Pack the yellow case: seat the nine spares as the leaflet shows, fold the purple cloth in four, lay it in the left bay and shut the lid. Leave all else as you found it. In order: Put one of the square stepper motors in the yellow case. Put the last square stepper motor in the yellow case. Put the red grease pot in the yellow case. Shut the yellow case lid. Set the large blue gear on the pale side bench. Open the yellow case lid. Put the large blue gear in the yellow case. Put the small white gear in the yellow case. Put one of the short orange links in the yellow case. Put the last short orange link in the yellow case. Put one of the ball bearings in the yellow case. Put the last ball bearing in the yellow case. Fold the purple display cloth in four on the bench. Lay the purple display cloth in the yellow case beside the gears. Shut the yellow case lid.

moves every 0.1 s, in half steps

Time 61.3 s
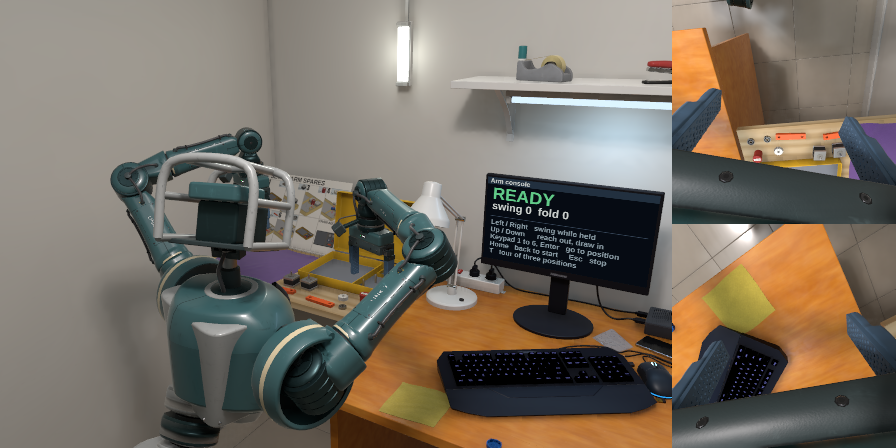C518 R515637574500600501438499579110e539595502 L441615617499600500438500579110e373579590

hold
R500496500 L500496500
R500488500e500488500 L500488500e500488500
R500478500e500476500 L500478500e500476500
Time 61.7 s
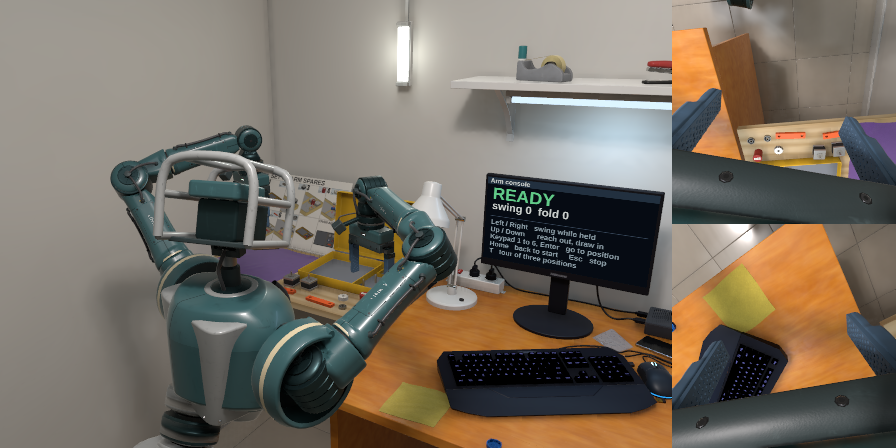C518 R515635574500600501438499579110e539594502 L441613617499600500438500579110e374578590

R500470500e500468500 L500470500e500466500
R500460500e500462500 L500460500e500462500
R500450500e498456499 L500450500e502456499
R500448500e498456501 L500450500e502456499
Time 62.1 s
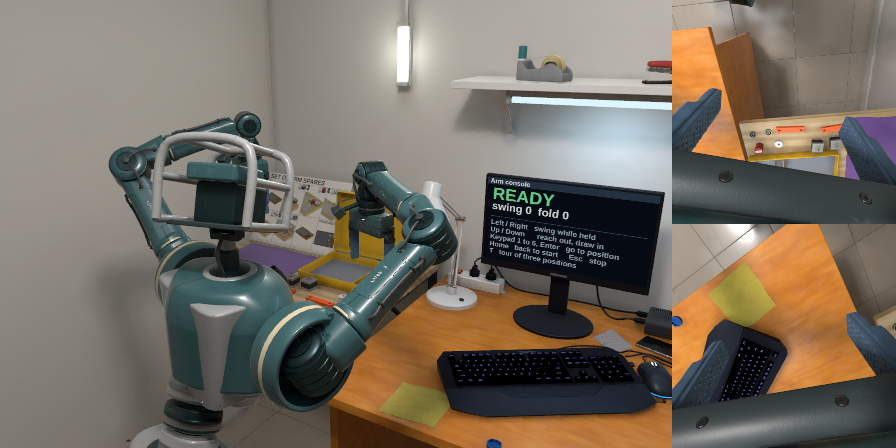C518 R515625574500600501438499579110e538585502 L441603617499600500438500579110e374570590

R500456500e500458500 L500456500e502458501
R500462500e500460500 L500460500e500460500
R500460500e500460500 L500460500e500460500
R500458500e500458500 L500460500e500460500
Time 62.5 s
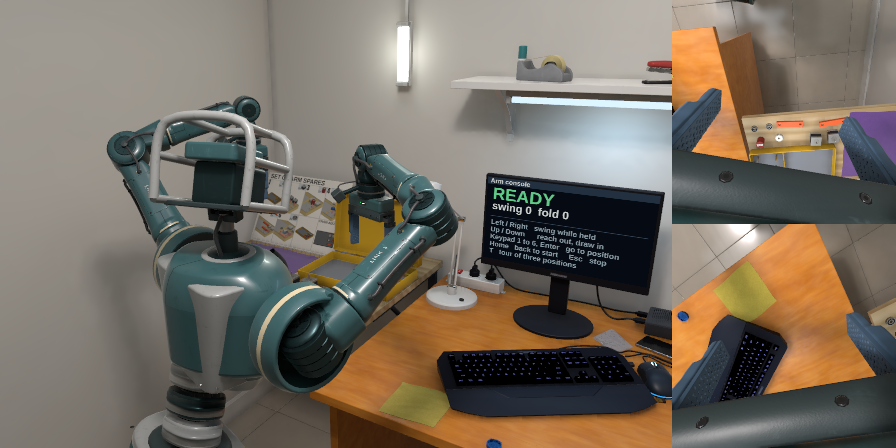C518 R515616574500600501438499579110e538576502 L441594617499600500438500579110e374561590

R500460500e500458500 L500462500e500460500
R500462500e500460500 L500462500e500460500
R500462500e502462501 L500462500e500462500
R500460500e500462500 L500460500e500460500
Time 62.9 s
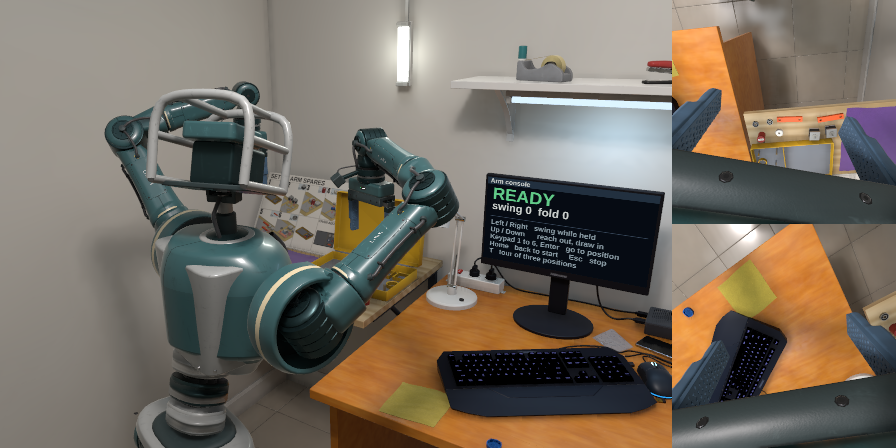C518 R515607574500600501438499579110e538567502 L441585617499600500438500579110e374552590

R500460500e500460500 L500458500e500460500
R500460500e500458500 L500458500e500460500
R500460500e500460500 L500462500e500460500
R500460500e500460500 L500462500e500460500
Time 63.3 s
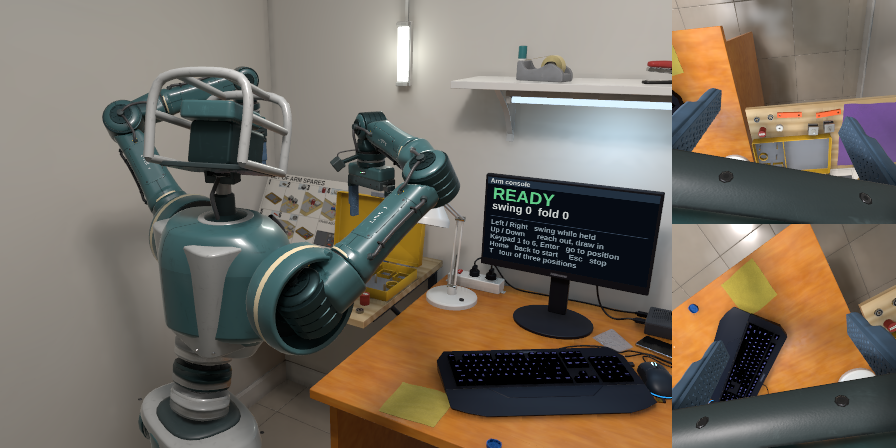C518 R515598574500600501438499579110e538558502 L441576617499600500438500579110e374543590

R500460500e500460500 L500460500e500460500
R500462500e500460500 L500460500e500460500
R500462500e500460500 L500462500e499462502
R500464500e502462501 L500464500e498462501
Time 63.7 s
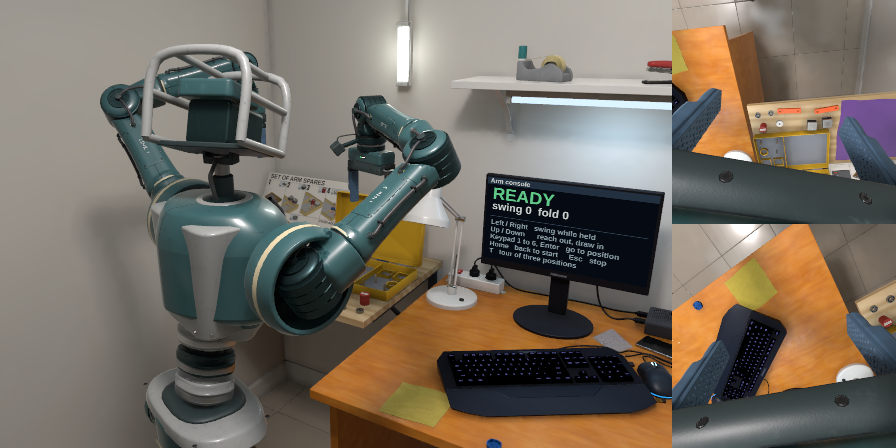C518 R515589574500600501438499579110e538549502 L441567617499600500438500579110e374534590

R500472500e504464499 L500472500e495464503
R500482500e504476499 L500482500e498474501
Re502490501
hold
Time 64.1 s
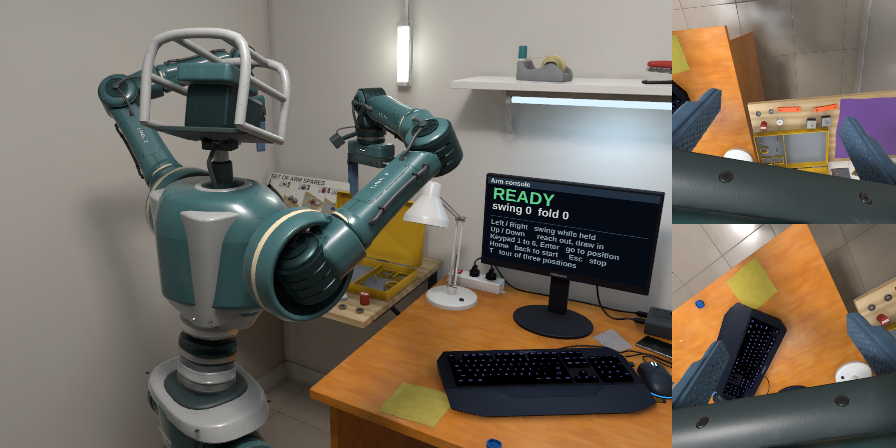C518 R515586574500600501438499579110e539544502 L441564617499600500438500579110e373528591

hold
hold
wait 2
R495502503501500502500
R487508509502500507500
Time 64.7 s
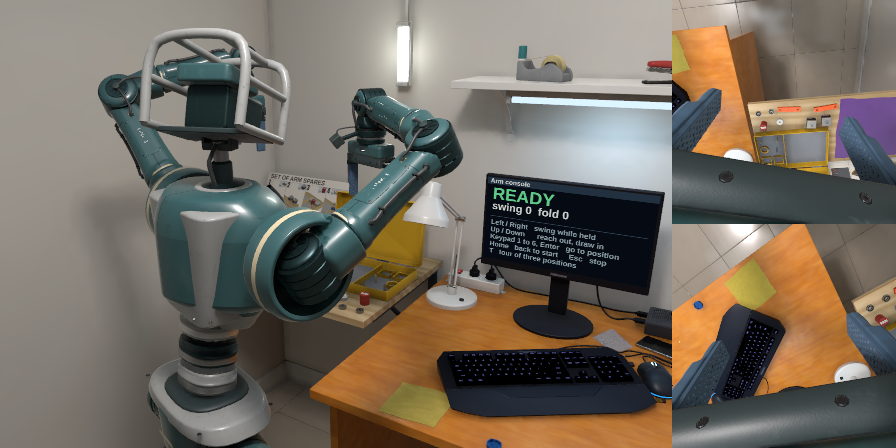C518 R514587574498600501438498579110e539544503 L441564617499600500438500579110e373528591

R477514514505500512500
R470520518508502515500
R460522524509502519500
R449524527511504526500
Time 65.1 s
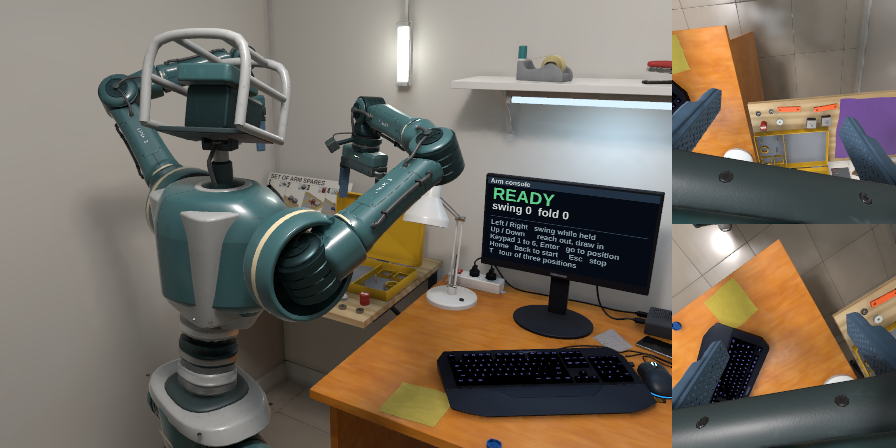C518 R507591579485599507440485579110e541548504 L441564617499600500438500579110e373528591

R439526531512504532500
R432522533512506537500e516554517
R421518536513510541500e516562517
R415510534513512548500e514562516
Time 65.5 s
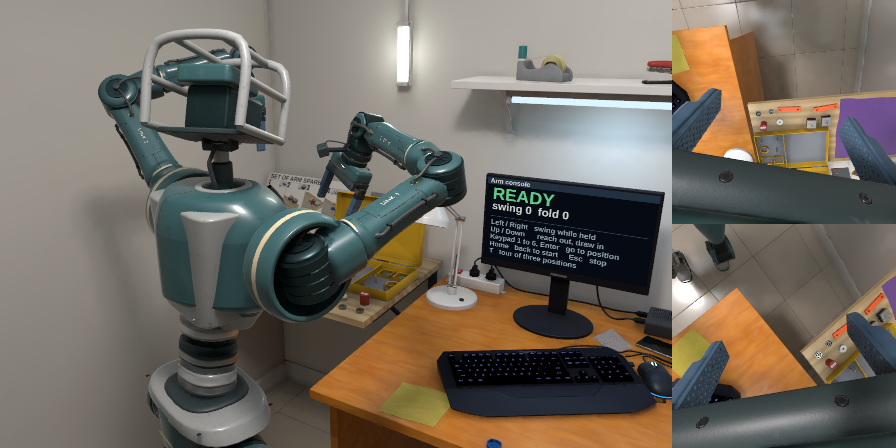C518 R491596586458589518453462580110e544559508 L441564617499600500438500579110e373529590

R413498534511514555500e515572515
R412486533510516561500e513578512
R415472534509518565500e506582514
R422456532505522570500e503588511
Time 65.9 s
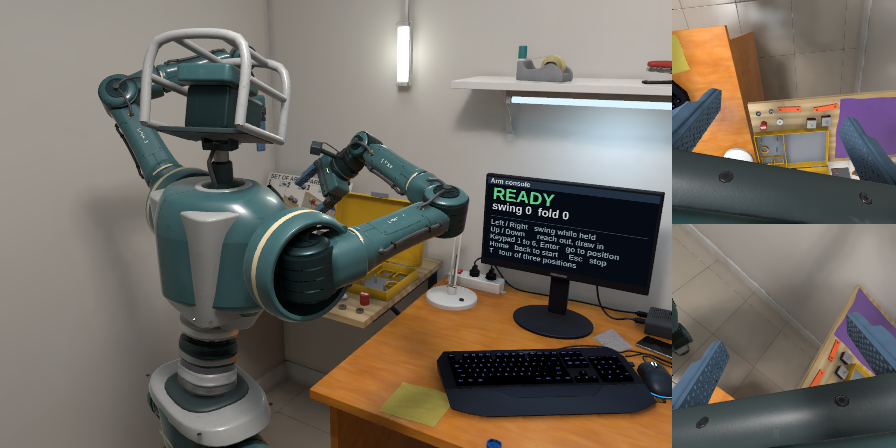C518 R472591593426560531487442581110e546576511 L441564617499600500438500579110e373528591

R437442532501524577500
R456430531499526583500
R479422531496528586500e490602497
R506416529491528589500e483606493
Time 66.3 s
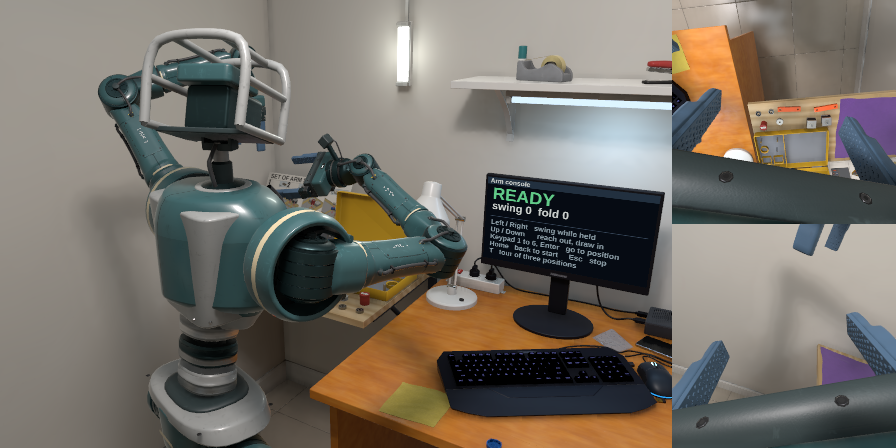C518 R465575600412507547539453579110e545596512 L441564617499600500438500579110e373529591

R535416529488528594500e476606489
R567424527485530598500e469606483
R597440525484530599500e462606479
R625460521484530601500e455602475
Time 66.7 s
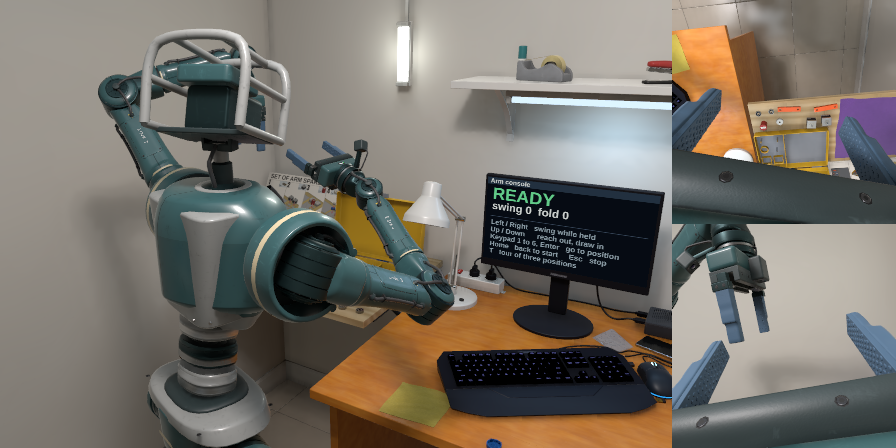C518 R482560606440456567572506569110e539619508 L441564617499600500438500579110e373529590

R648486515481528603500e447600468
R662516507482528605500
R674548496482530605500
R675580483483532603500
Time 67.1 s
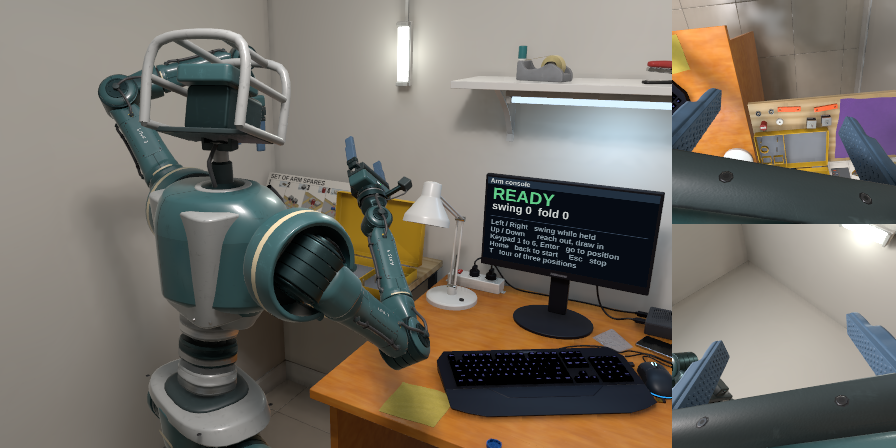C518 R519567606500442582555568549110e527639500 L441564617499600500438500579110e373529590

R671610468484532599500e428574454
R659638452487534598500e424566451
R641658436488536594500e423556451
R621672420488538592500e421548450
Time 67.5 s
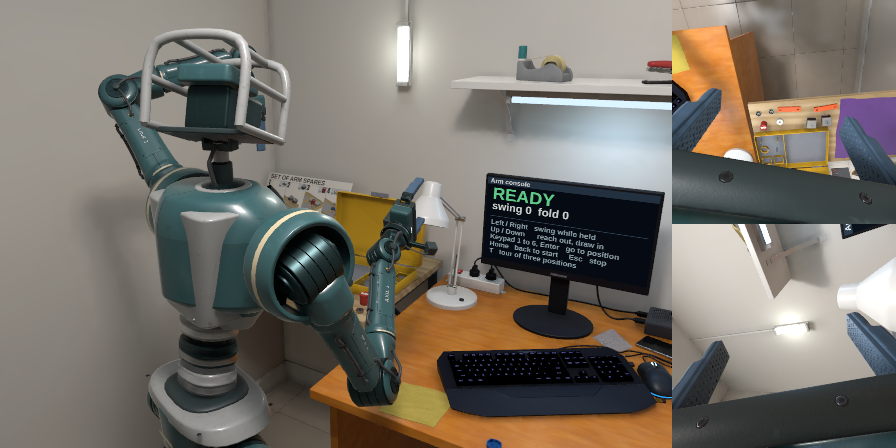C518 R552599594555472579502595532110e512653489 L441564617499600500438500579110e373529590

R600682404487540588500e423540449
R582682386491542583500e432532445
R569666368496544580500e450524442
R557638358501544571500e471514440
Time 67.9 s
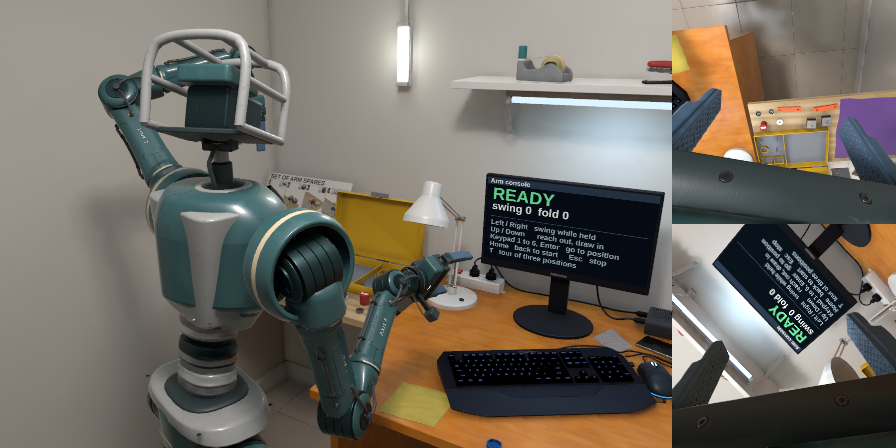C518 R569637567580519557455582535110e498660476 L441564617499600500438500579110e373529590

R544612359503544561500e484508439
R530594367503542555500e489504445
R515580375503540547500e491502450
R503566387503538540500e493500452
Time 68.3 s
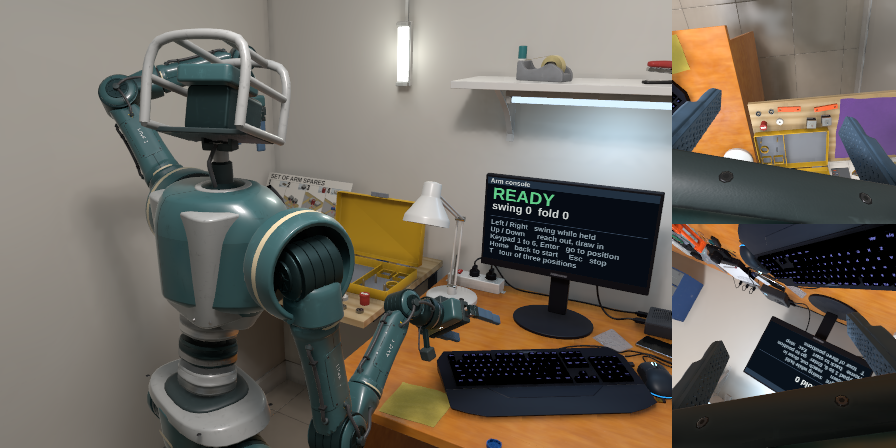C518 R574657538581549533441560554110e495661463 L441564617499600500438500579110e373529590

R497552399501534534500e495498459
R494542411500530529500e496498463
R492532425502526523500e496498470
R490524439501522519500e497498474
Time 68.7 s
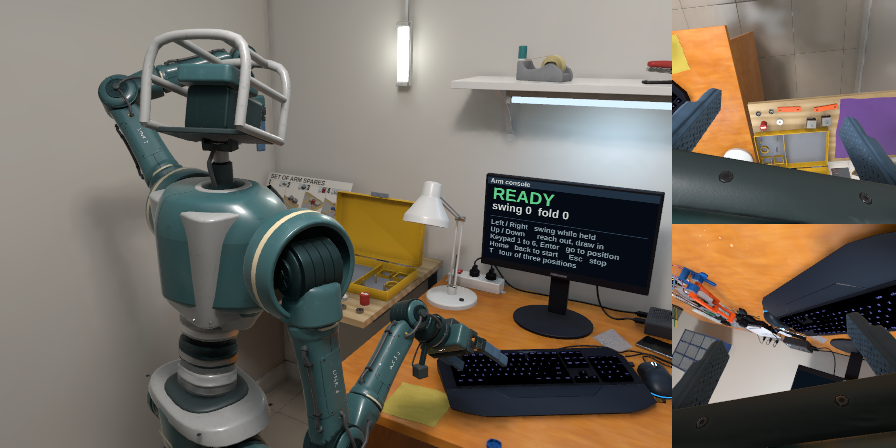C518 R572666519574565517443547568110e493661454 L441564617499600500438500579110e373529590

R491518452500516515500e497496480
R493514465499512510500e498498487
R495508480498508506500e500498494
R498502491
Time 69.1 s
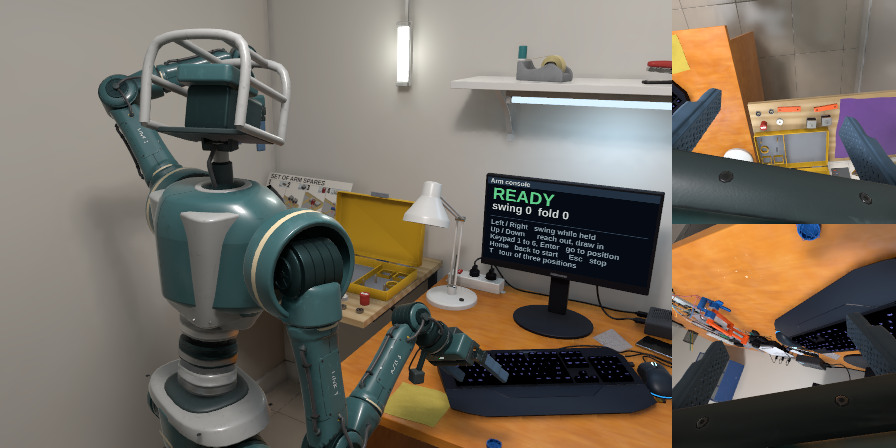C518 R571668513571570511446544572110e493661451 L441564617499600500438500579110e373529590

hold
R500500500
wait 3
L499504504
L498510508499498498500
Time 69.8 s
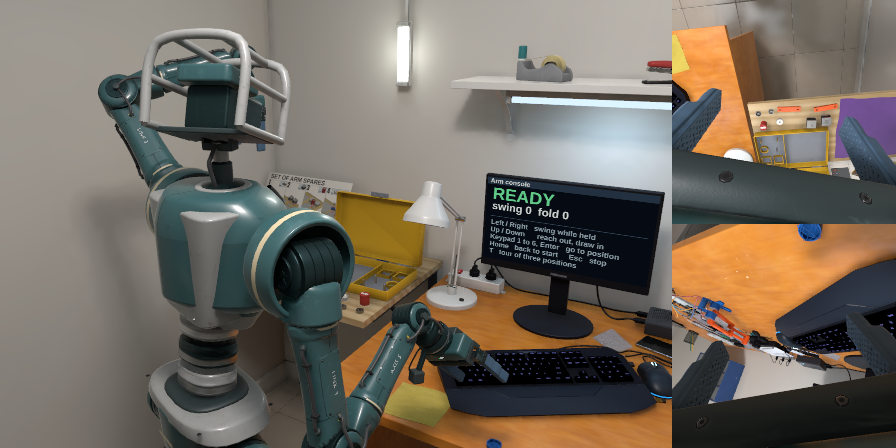C518 R571668513571570511446544572110e493660451 L441565617499600500438500579110e373529591

L499518512497494497500e493518517
L498524516497492497500e491524524
L498532520495492496500e490530528
L497538524495490495500e487536532
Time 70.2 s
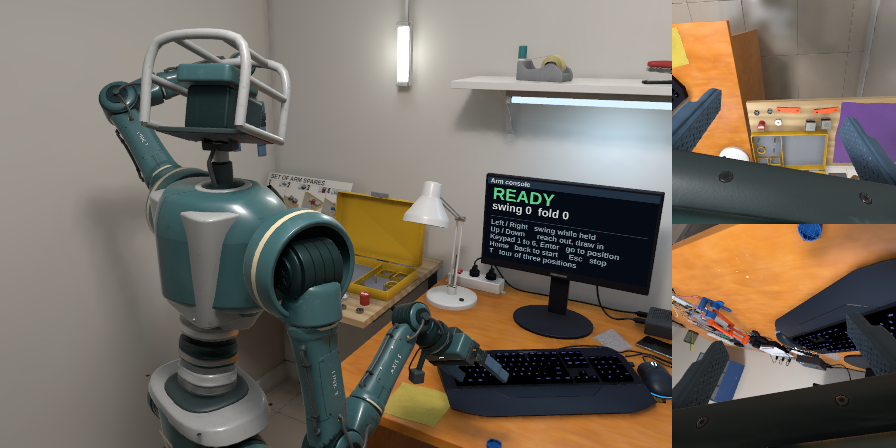C518 R571668513571570511446544572110e493661451 L440570621502600497435504576110e371534595

L499546527493490494500e486544535
L503554526493488494500e487552540
L506562524491486493500e488560542
L508568523490486493500e491568545
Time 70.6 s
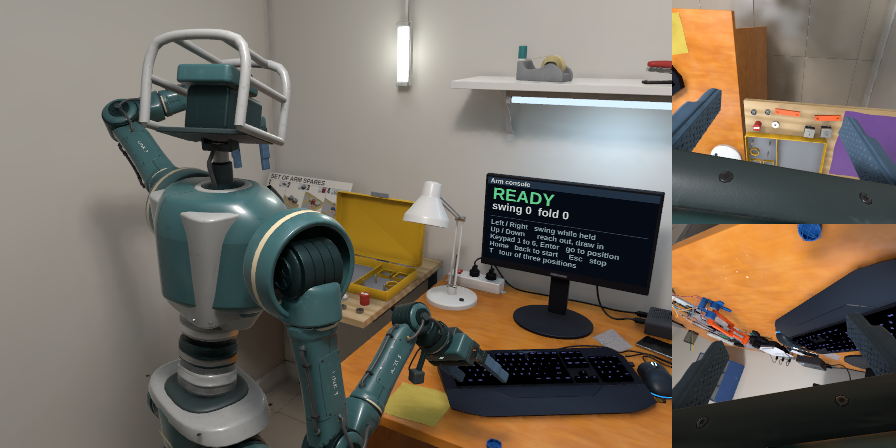C518 R571668513571570511446544572110e493661451 L441581626507599492428511569110e369545604

L513574520490486491500e492576543
L520582516490486491500e494582542
L526586510488486490500e502590542
L533588501486486492500e507596540
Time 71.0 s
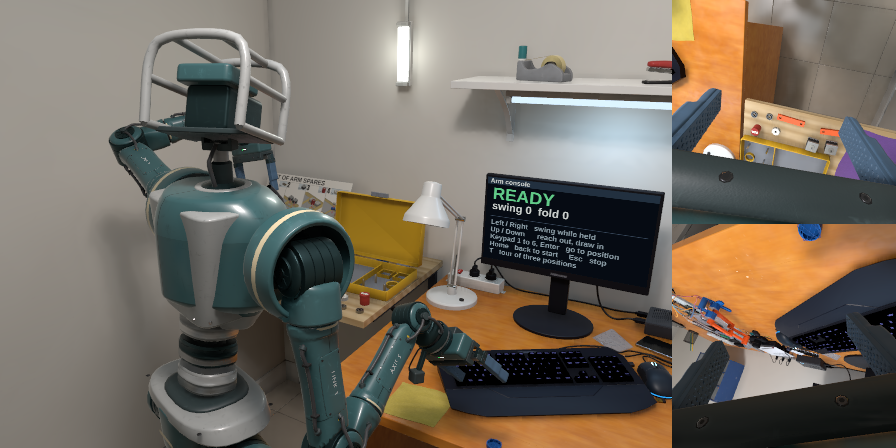C518 R571668513571570511446544572110e493660451 L445599629515598485423522559110e367563614

L540590493486486490500e508600531
L546590484486486490500e514604525
L553586476484486489500e523612523
L557584468484486489500e527610514
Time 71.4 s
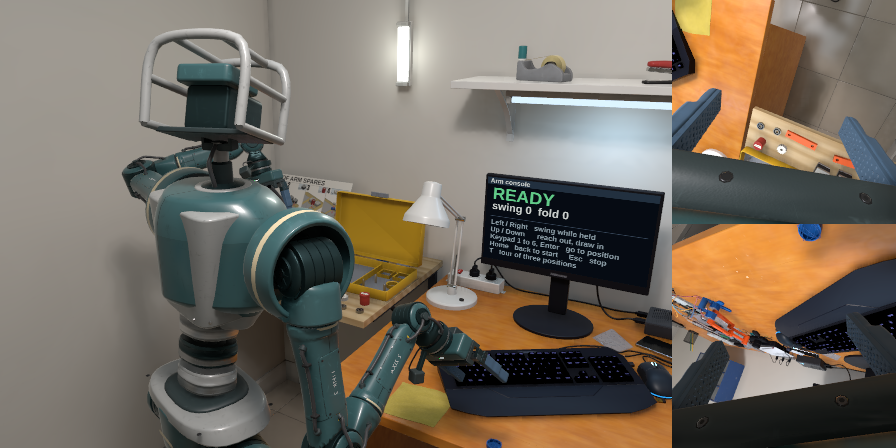C518 R571668513571570511446544572110e493660451 L455619626525594476419534548110e371586620

L562580466489490488500e533606507
L562578466493490490500e536608498
L560574471499490489500e541608489
L554572478505490491500e537600479
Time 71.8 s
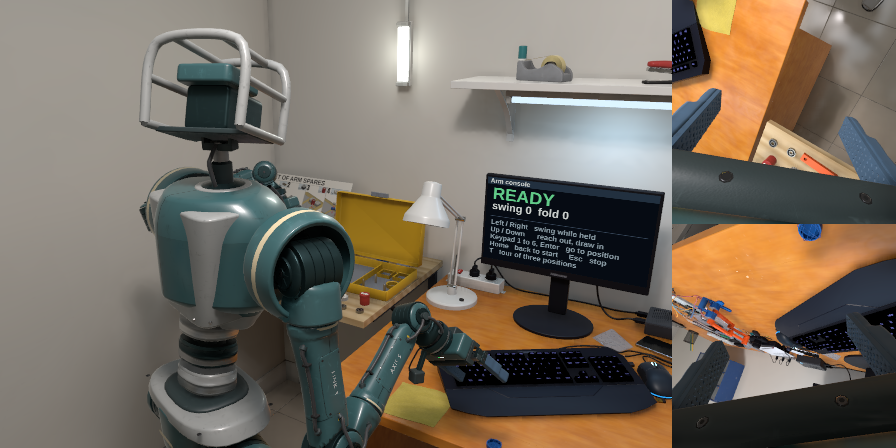C518 R571668513571570511446544572110e493660451 L468636619535590473419543539110e379610620

L549570489511490491500e535594471
L542566498517490492500e533590464
L534562505518488495500e530582459
L526554512518486497500e525570455
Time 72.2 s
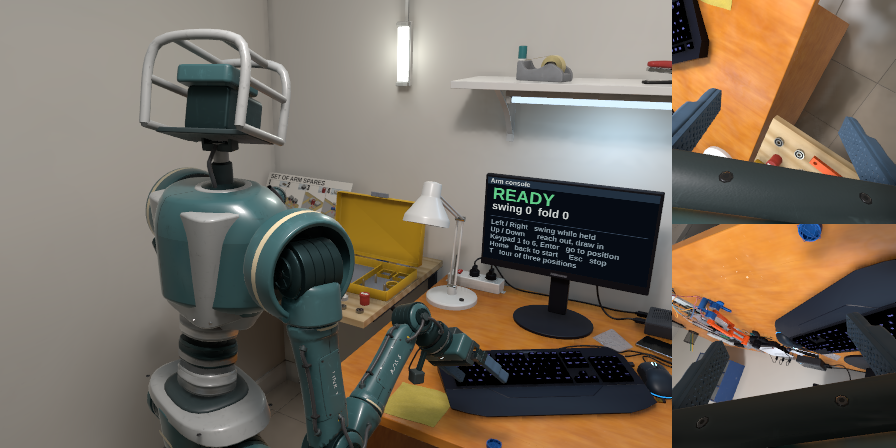C518 R571668513571570511446544572110e493661451 L478651618542590485418544537110e387630612

L517548513517484499500e522562452
L511542512517484499500e519554454
L507536510516484501500e517548455
L504532509514486502500e516540457
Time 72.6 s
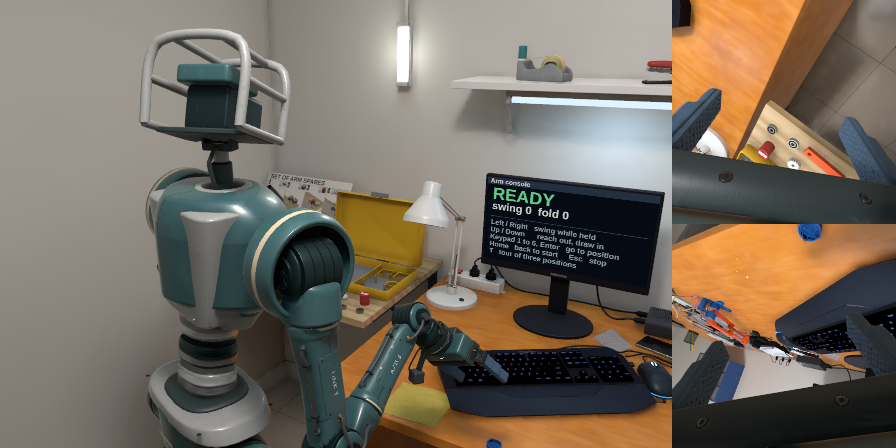C518 R571668513571570511446544572110e493660451 L481660620544590501415541533110e392642602

L502528509512486501500e515534461
L498524506510488503500e512530464
L496518505508490502500e511524470
L497514503508490502500e508518473
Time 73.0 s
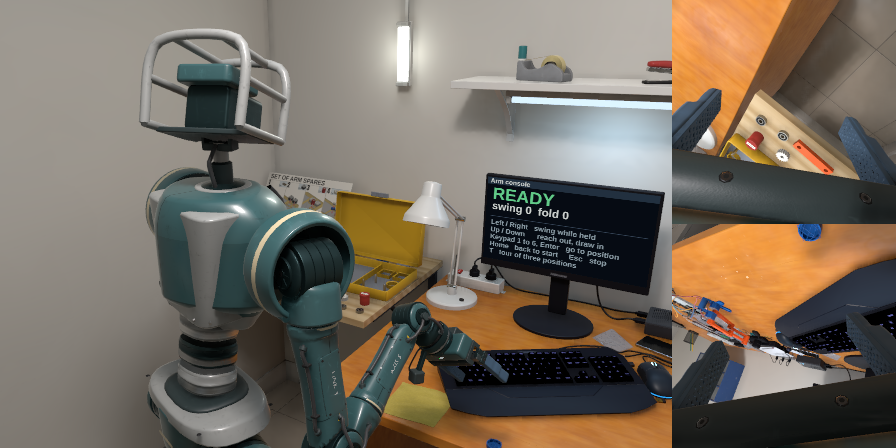C518 R571668513571570511446544572110e493661451 L481665622542590512412538528110e394649594

L497510503506492502500e505512481
L499508502e504508487
hold
L500502500500498500500
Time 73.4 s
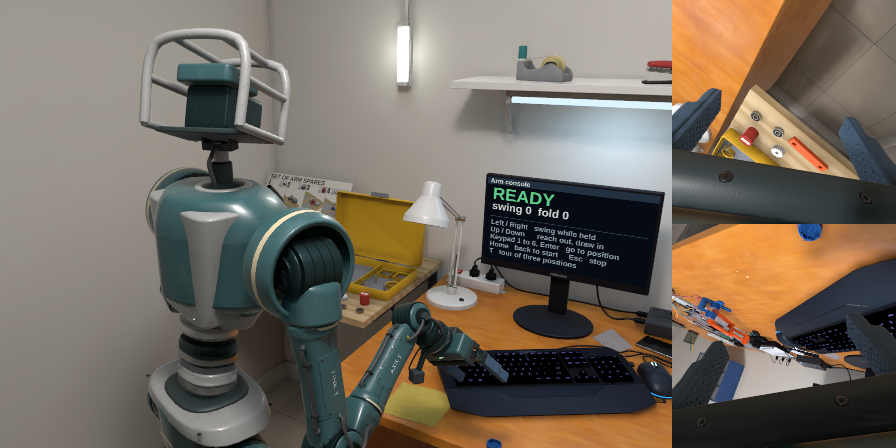C518 R571668513571570511446544572110e493660451 L481667622541590516410536526110e395651591

hold
hold
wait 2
L505500495501498498500
L515504485499494496500e515516477
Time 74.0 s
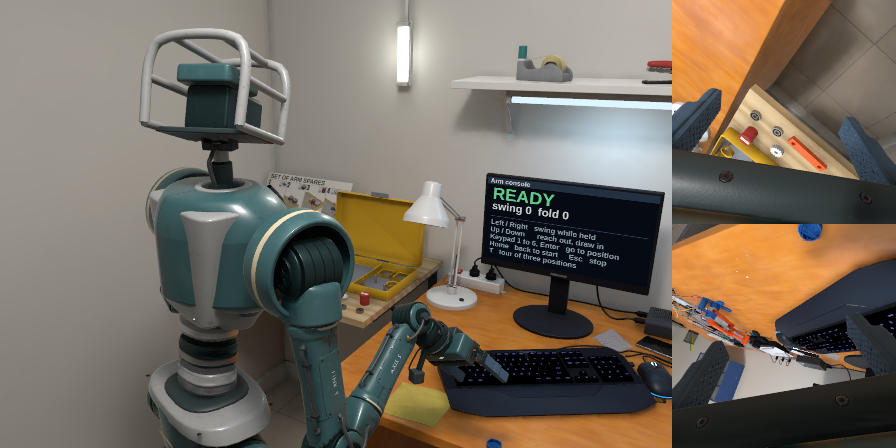C518 R571668513571570511446544572110e493660451 L481667622541590516410537524110e396651590

L526508474498488491500e527528456
L535506466498482487500e536534440
L538502461496478486500e543534429
L539500459494476486500e547530422
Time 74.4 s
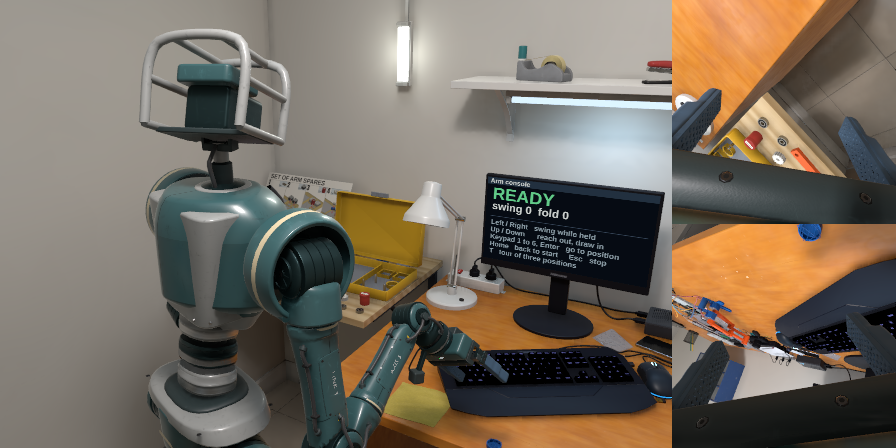C518 R571668513571570511446544572110e493661451 L488668615547586520412545512110e403658578

L536496460494476486500e545524421
L531492465496476486500e541516429
L522492475496480491500e533510443
L513494485498488493500e521504462
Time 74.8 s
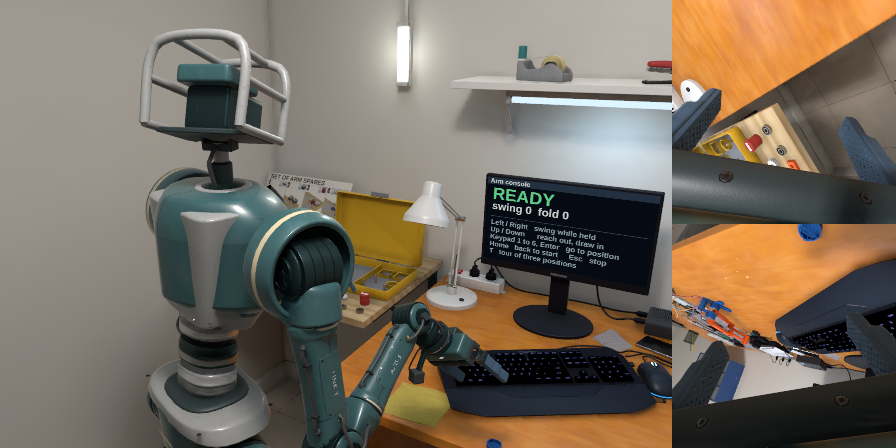C518 R571668513571570511446544572110e493661451 L495666608551582525416554495110e412662563

L507496491
hold
L500500500
hold
hold
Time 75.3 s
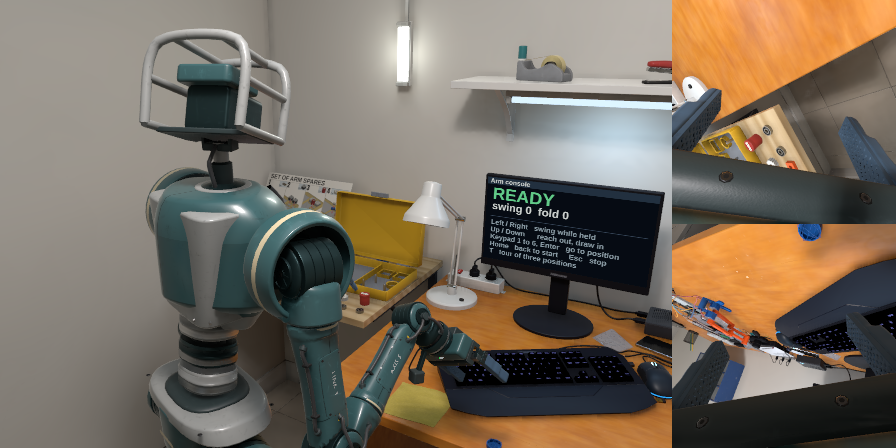C518 R571668513571570511446544572110e493661451 L496665607552581526417555493110e413662561

B499501501
B497504503
B495509505
B492514508
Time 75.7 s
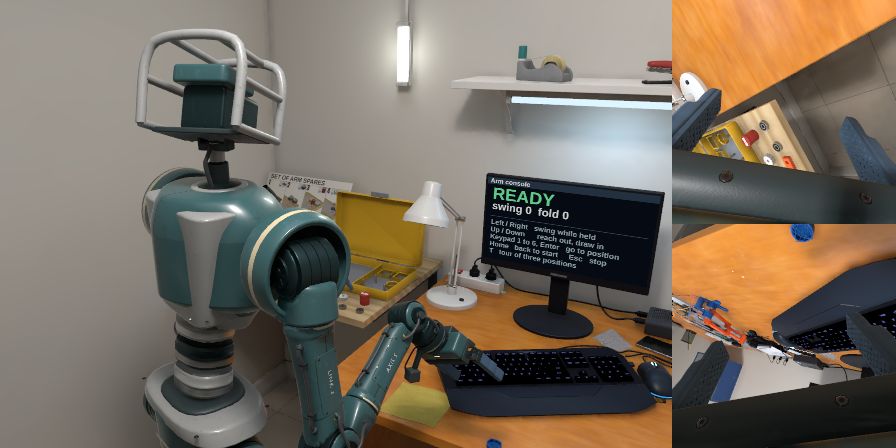C518 R568668515570570511445544571110e491661452 L492665609552582526417555492110e411662561

B489517511
B486521513
B483524515
B481528518
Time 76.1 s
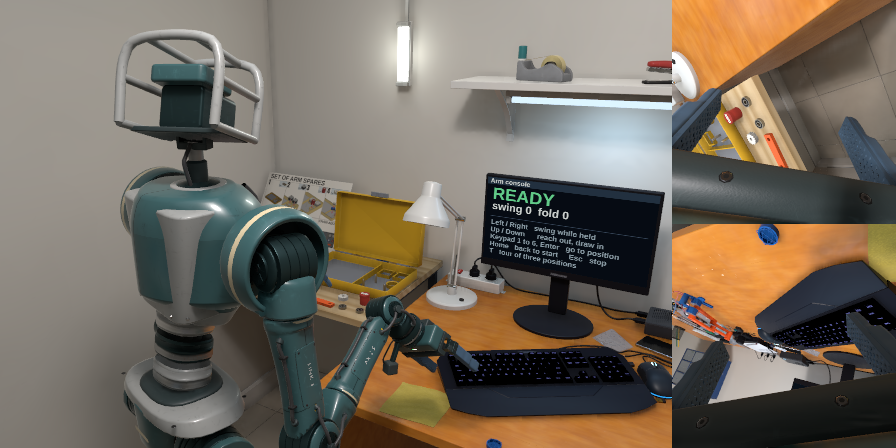C518 R556668524570570514442544569110e483661457 L476666614550582528417555489110e398662563

B480530519
B479533520
B478534522
B476535523
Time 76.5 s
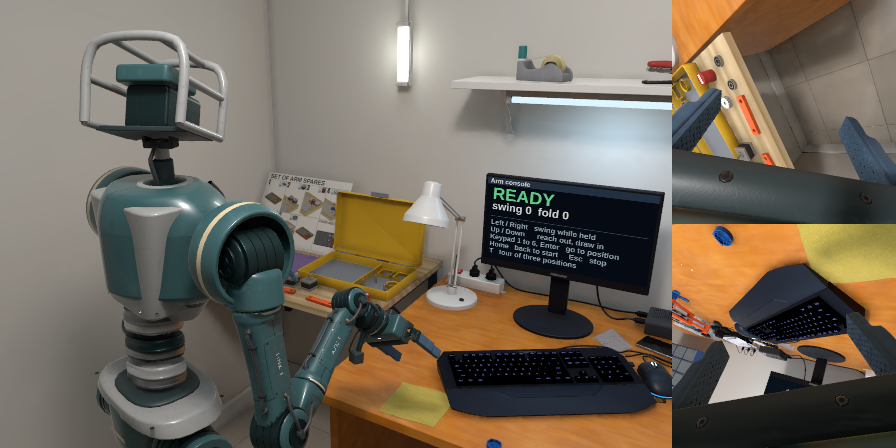C518 R538668537569570519438544565110e469661466 L452666622549582532418555483110e378662566

B475536523
B475537523
B476537523
B476536523
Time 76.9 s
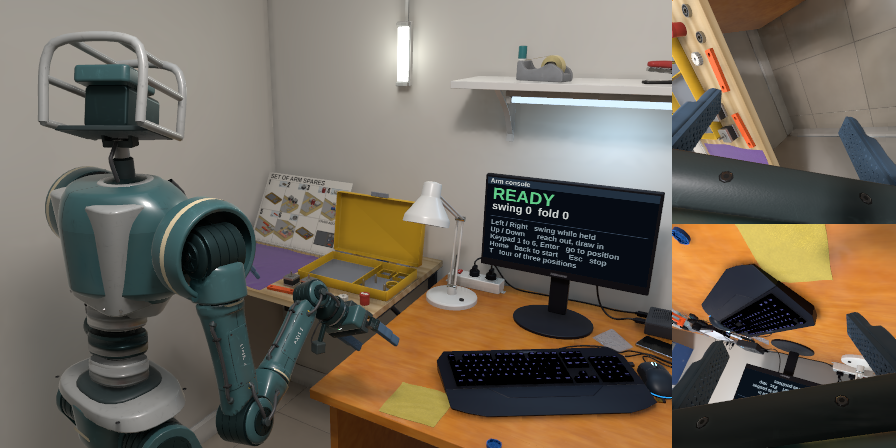C518 R516668550567570524433544560110e453661474 L424666629546581535420555477110e355662567

B477535522
B478533521
B480531520
B481528518
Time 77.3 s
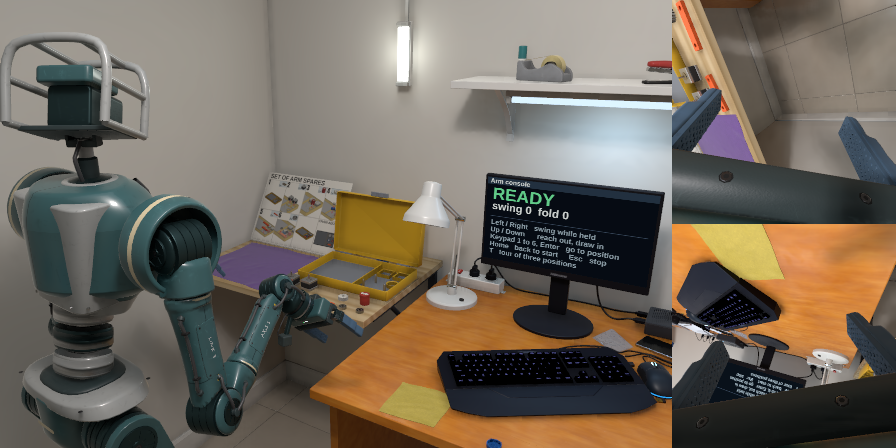C518 R497668560566570528430544556110e438661480 L400666633544581538421555472110e334662567

B483525516
B485522514
B488519512
B491514509
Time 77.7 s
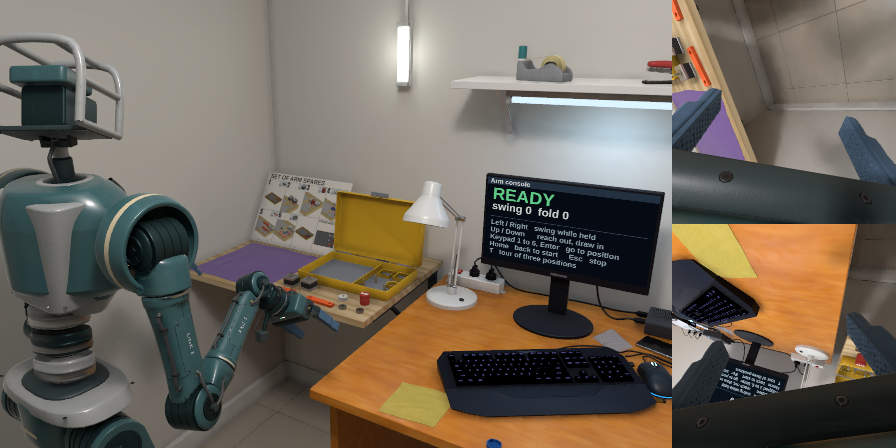C518 R484668566565570531427544553110e428661484 L384665634542581540423555469110e320662566

B494510506
B496506504
B499503502
B505501502
